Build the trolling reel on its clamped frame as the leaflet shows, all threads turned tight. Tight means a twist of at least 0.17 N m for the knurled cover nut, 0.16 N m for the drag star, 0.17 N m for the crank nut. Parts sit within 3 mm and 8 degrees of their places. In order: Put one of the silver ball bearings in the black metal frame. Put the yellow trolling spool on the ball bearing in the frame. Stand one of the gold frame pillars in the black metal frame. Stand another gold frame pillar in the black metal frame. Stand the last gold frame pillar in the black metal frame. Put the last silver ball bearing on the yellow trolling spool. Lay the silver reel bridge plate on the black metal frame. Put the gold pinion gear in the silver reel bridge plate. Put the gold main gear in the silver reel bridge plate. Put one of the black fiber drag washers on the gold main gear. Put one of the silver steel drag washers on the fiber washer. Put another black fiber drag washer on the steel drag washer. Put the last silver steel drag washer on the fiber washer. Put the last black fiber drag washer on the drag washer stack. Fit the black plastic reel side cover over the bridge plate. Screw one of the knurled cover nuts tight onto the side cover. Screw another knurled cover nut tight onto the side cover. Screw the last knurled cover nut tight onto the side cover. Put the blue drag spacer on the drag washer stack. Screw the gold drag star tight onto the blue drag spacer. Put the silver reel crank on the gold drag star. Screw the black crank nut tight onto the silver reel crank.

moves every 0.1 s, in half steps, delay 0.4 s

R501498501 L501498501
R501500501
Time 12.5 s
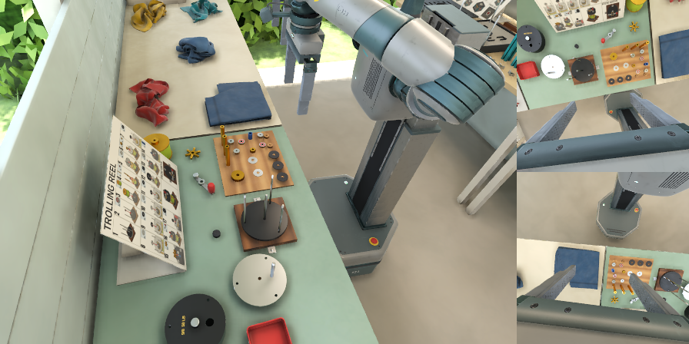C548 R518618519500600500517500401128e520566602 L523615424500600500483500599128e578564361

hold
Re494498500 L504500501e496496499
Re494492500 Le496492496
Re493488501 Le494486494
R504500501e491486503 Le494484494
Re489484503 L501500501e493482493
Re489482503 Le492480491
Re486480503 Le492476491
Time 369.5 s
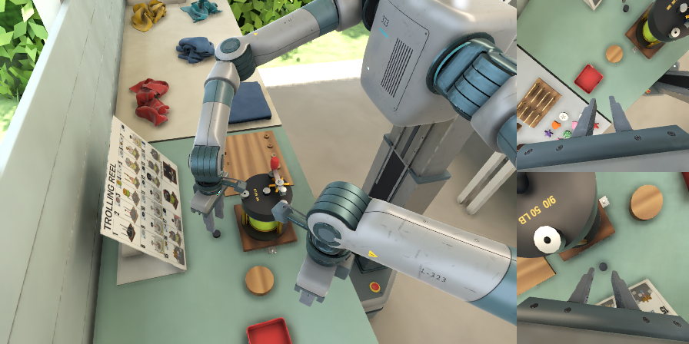C548 R470702381501600500458501409041e485612461 L525650310500600500544500590031e600569272

hold
R503504503
R503512503
R503522503
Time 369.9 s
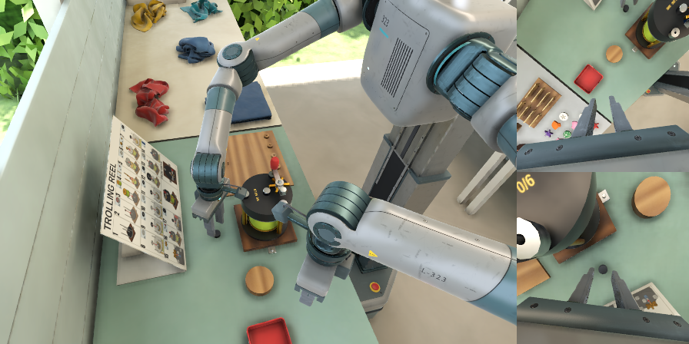C548 R470706381500600500458500409041e486614461 L525650310500600500544500590031e600569272

R501530501
R501534501
R500532503
R503522503
R501512501500500500460
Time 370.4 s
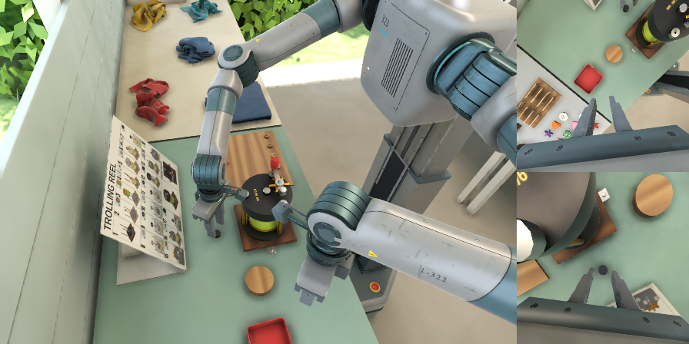C548 R470708381500600500458500409041e487615460 L525650310500600500544500590031e600569272

R501504501
hold
hold
hold
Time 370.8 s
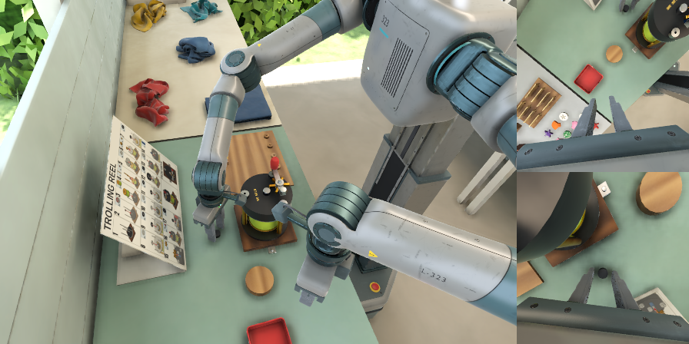C548 R470713381500600500458500409041e488618459 L525650310500600500544500590031e600569272

hold
R503486503
R503470503
R503444503
R504420504500502500500
R510394507500504500500
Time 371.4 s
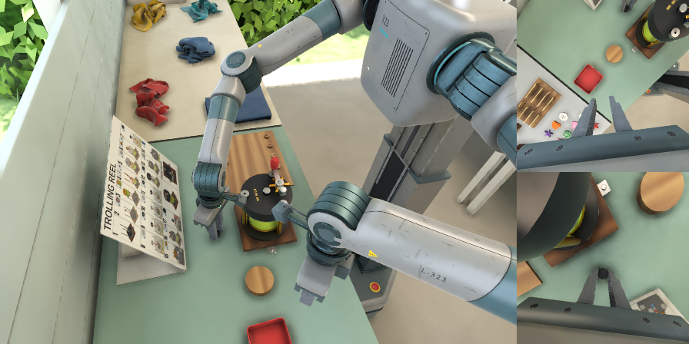C548 R470714381500600500458500409023e488618459 L525650310500600500544500590031e600569272

R515372507500506500500
R528356509500506500500
R539350512500506500500
R555350516501506499500
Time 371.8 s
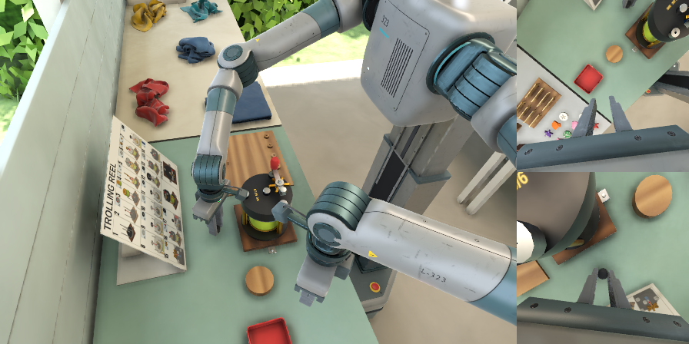C548 R470703381500600500457500410023e485612462 L525650310500600500544500590031e600569272

R568354521501506499500
R583364525501506499500
R599374530501506499500
R616394535501506499500
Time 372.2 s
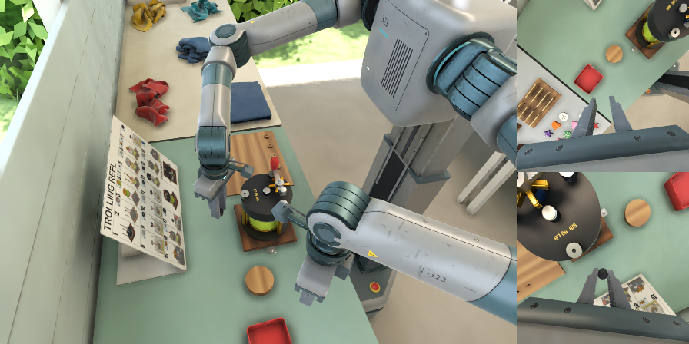C548 R475679382499600499454499411023e479599467 L525650310500600500544500590031e600569272

R628414537501506499500
R634448540500506497500
R628476537
R607510532500504497500
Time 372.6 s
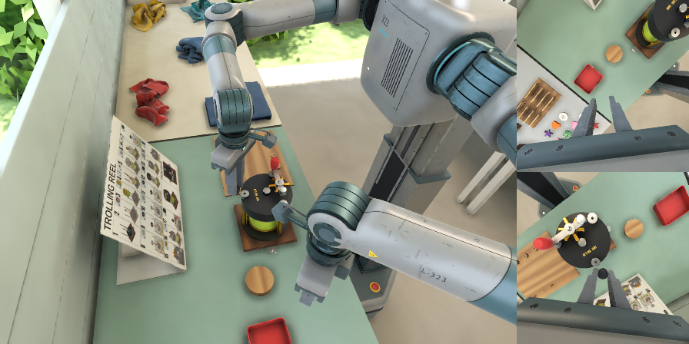C548 R490658386499600500451499413023e477588470 L525650310500600500544500590031e600569272

R579532524
R548540515501502499500
R524536507
R510522504
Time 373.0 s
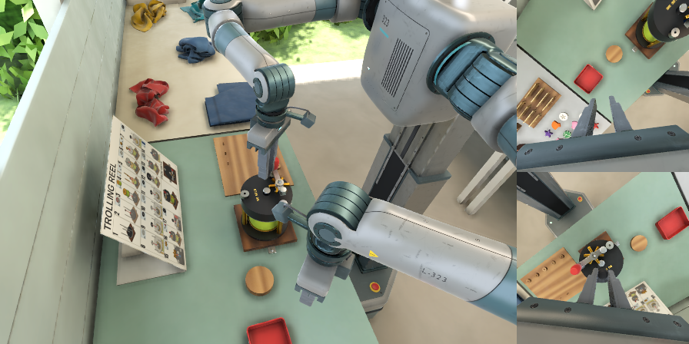C548 R510652391499600499449499414023e477585470 L525650310500600500544500590031e600569272

hold
hold
hold
hold
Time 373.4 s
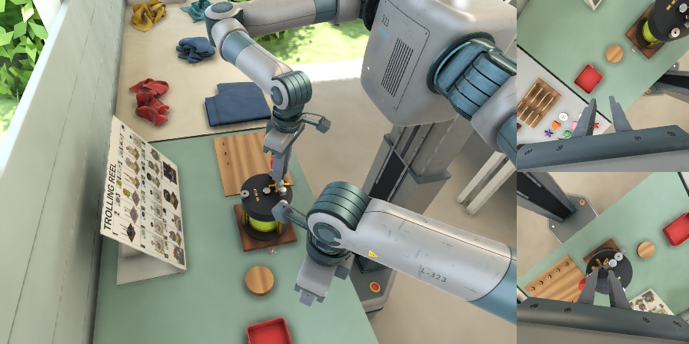C548 R516658393500600500448500415023e477590469 L525650310500600500544500590031e599569272

R501500501
R501504501
R501506501
R503508503
R503508503
R503508503
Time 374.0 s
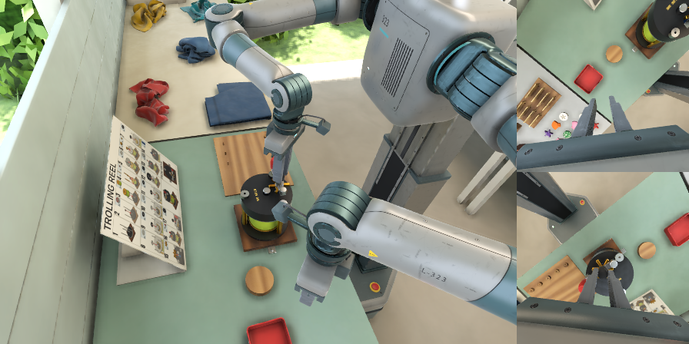C548 R516659393500600500448500415023e477590469 L525650310500600500544500590031e599569272

R501506501
R500506503
R500506503
R501508504
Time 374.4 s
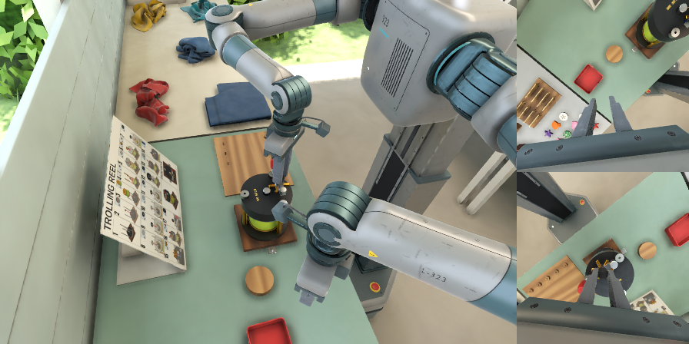C548 R516661393500600500448500415023e478591469 L525650310500600500544500590031e600569272

R501506501
R501498501500500500500
hold
hold
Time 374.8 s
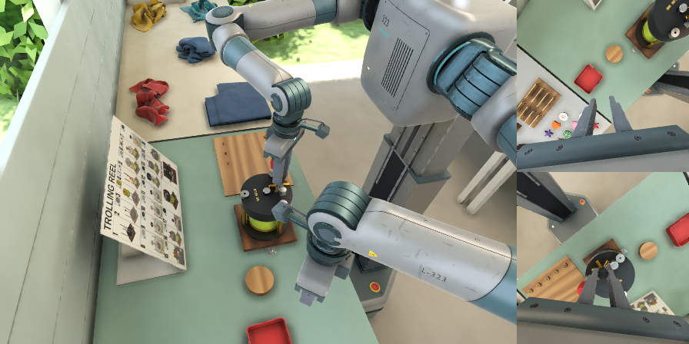C548 R516662393500600500448500415023e478592469 L525650310500600500544500590031e599569272

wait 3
R501498501499548501500
R501498501499596501500
R501500501500632500500
R501500501500644500500
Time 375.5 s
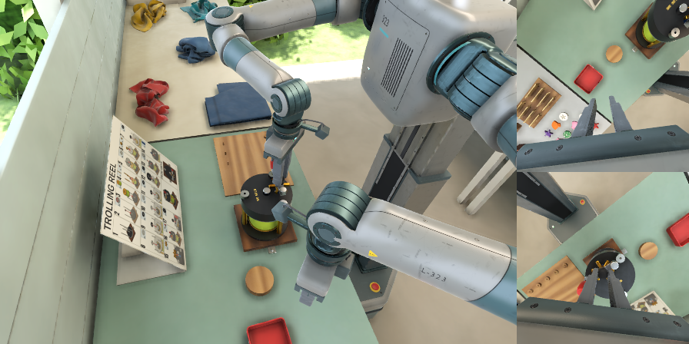C548 R516662393500600500448500415023e478592469 L525650310500600500544500590031e599569272

R501500501499648501500
R501500501499650501500
R501500501499650501500
R501500501499636501500e504522501
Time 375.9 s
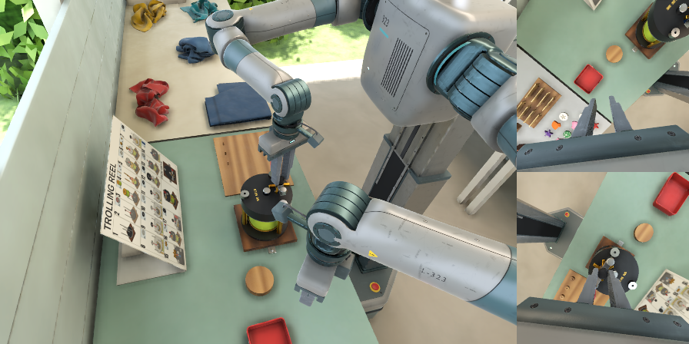C548 R516662393500600501405500469023e478595469 L525650311500600500544500590031e600569272

R501500501499556501500e497482497
R501500501500466500510
R501500501500396500508
R501498504500364500500
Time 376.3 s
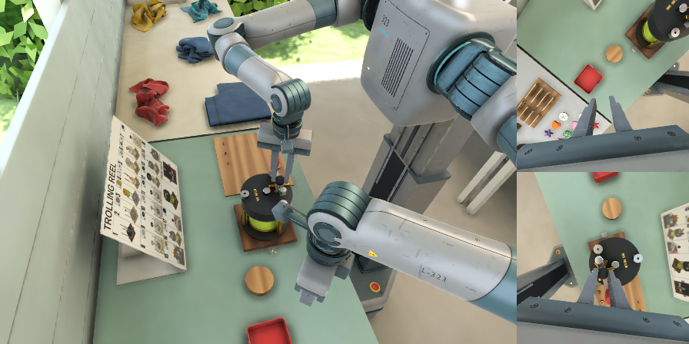C548 R516662393500600500408500540023e479600469 L525650310500600500544500590031e600569272

R501496504500354500500
R501496504500350500500
R501496501499350499500
R501498501499350499500
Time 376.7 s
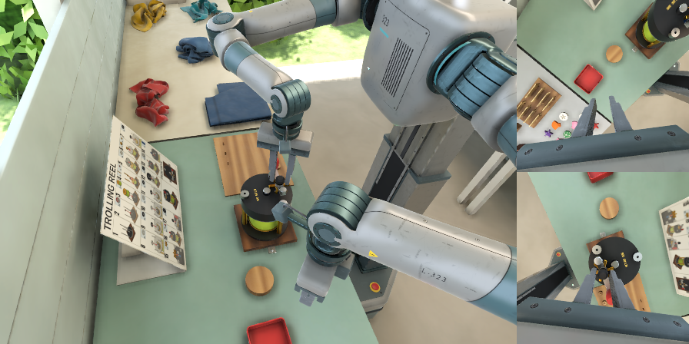C548 R516662393500600500400500507031e478595469 L525650310500600500544500590031e600569272

R503498503500408500500
R503498503500500500500e500494497
R503498503500582500487
R500498503500628500500
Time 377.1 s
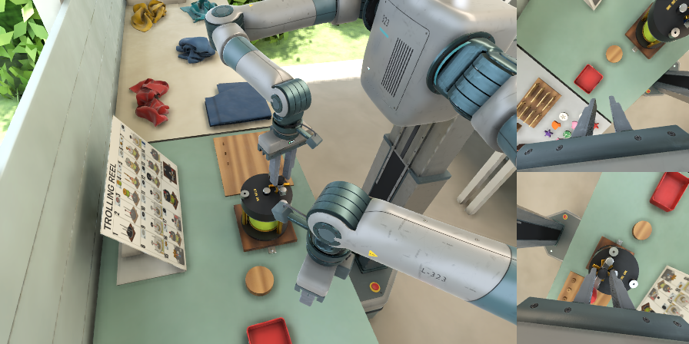C548 R516662393500600500428500430031e477590469 L525650310500600500544500590031e599569272

R500500503500644500500
R500500503500648500500
R500500503500650500500
R501500504500650500500
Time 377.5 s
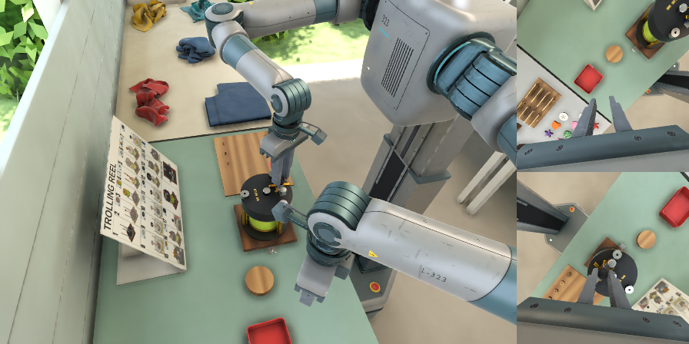C548 R516662393500600500416500445024e477590469 L525650310500600500544500590031e599569272

R501500504500624500500
R503500503500538500500
R503498503500450500510
R503498503500386500507
